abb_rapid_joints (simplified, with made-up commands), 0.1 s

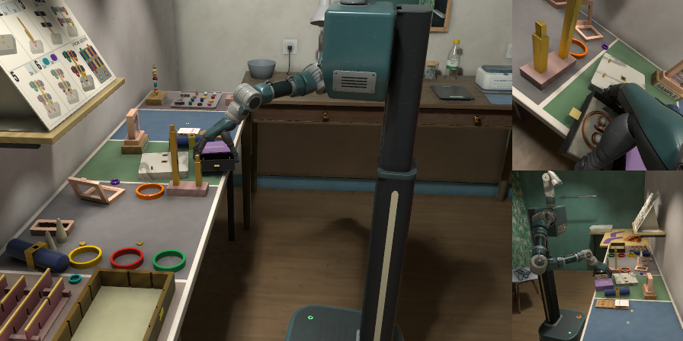R joints 20 47 -50 116 30 -54 42, 448 -81 40, -6 19 -98, 95 32 1, 96, tips 16 -17 121, 21 109 122, 4 108 125, -12 107 121, -28 102 103. Torso joints 767. Base. Camera -13 1354 707, 20 -88 -42, -97 -22 0
MoveAbsJ [19.9,47.4,-50.0,115.7,30.2,-53.5,41.9], v10, fine, tool0;
g_MoveTo 96.0;
Set_thumb [15.6,-16.9,120.8];
Set_index [21.0,109.1,122.1];
Set_middle [4.0,107.6,125.0];
Set_ring [-11.9,107.0,121.4];
Set_little [-27.7,102.0,103.5];
Set_torso [766.6];
Set_base [0.0,0.0,0.0];

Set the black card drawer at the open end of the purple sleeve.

MoveAbsJ [20.6,47.2,-49.9,115.6,30.7,-54.1,41.6], v50, fine, tool0;
g_MoveTo 95.4;
Set_thumb [13.4,-9.6,121.7];
Set_index [20.9,99.9,125.0];
Set_middle [3.8,103.8,125.5];
Set_ring [-12.1,101.1,123.4];
Set_little [-28.0,102.4,103.3];
Set_base [0.1,-0.2,0.0];
